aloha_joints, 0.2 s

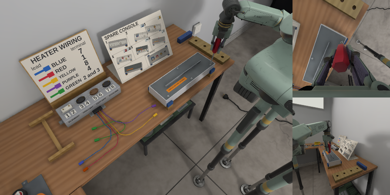R joints 81 108 -53 128 -54 105 111, 519 -53 220, 4 -1 -100, -79 -61 -2, 28. Torso joints 618. Base. Camera -41 705 960, 51 -28 -81, -51 -86 -2
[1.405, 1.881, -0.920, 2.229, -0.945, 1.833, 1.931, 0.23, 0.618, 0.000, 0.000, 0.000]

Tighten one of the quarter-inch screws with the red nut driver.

[1.419, 1.853, -0.909, 2.234, -0.944, 1.840, 1.410, 0.00, 0.619, 0.000, 0.000, 0.000]
